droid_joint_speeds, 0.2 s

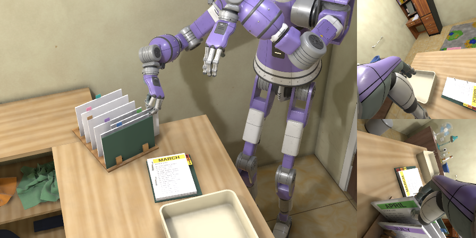R joints 8 41 16 107 67 -67 -76, 436 -371 143, 45 -22 -86, 44 90 0, 3, tips 16 41 122, 23 59 124, 6 58 124, -10 40 64. L joints 106 4 -57 91 51 -115 67, 480 -66 475, 0 0 -100, -100 0 0, 96, tips 15 12 123, 21 -106 124, 4 -106 125, -13 -107 122. Torso joints 511. Base. Camera 1766 554 1378, -67 -40 -62, -49 87 -4

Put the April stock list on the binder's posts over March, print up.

[-0.01, -0.01, 0.00, 0.00, 0.00, 0.01, -0.01, 0.90, -0.005, -0.030, 0.010, 0.003, 0.014, 0.008, 0.000, 0.010, 0.006, 0.000, 0.000, 0.009, 0.00, 0.00, 0.00, 0.00, 0.00, 0.00, 0.00, 0.00, 0.000, 0.000, 0.000, 0.000, 0.000, 0.000, 0.000, 0.000, 0.000, 0.000, 0.000, 0.000, 0.000, 0.000, 0.000, 0.00]
